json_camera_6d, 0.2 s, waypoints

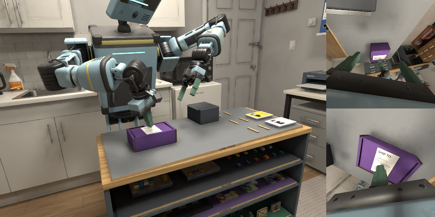R -51 57 730, 20 84 50, -51 53 -68, 0. L 99 -56 820, -37 89 -25, 34 -13 -93, 110. Base. Camera 343, -5 -96 -28
{"right": {"position": [-0.051, 0.057, 0.730], "rotation": [0.836, 0.124, -0.534, -0.512, 0.528, -0.678], "gripper": 0.000}, "left": {"position": [0.099, -0.056, 0.820], "rotation": [0.866, 0.429, 0.257, 0.339, -0.125, -0.932], "gripper": 0.110}, "base": [0.000, 0.000, 0.000]}

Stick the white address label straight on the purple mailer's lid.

{"right": {"position": [-0.057, 0.054, 0.747], "rotation": [0.837, 0.124, -0.533, -0.511, 0.528, -0.678], "gripper": 0.000}, "left": {"position": [0.100, -0.058, 0.821], "rotation": [0.863, 0.436, 0.255, 0.335, -0.116, -0.935], "gripper": 0.110}, "base": [0.000, 0.000, 0.000]}
